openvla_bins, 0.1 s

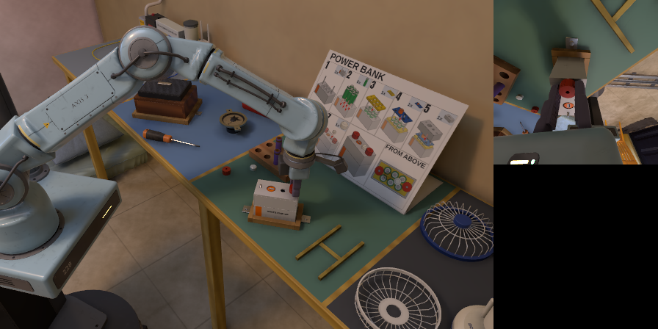R 113 59 912, 0 77 63, 5 63 -77, 22. Base. Camera 725, 0 -78 -63

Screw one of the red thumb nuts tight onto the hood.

127 128 128 128 150 146 45 128 128 128
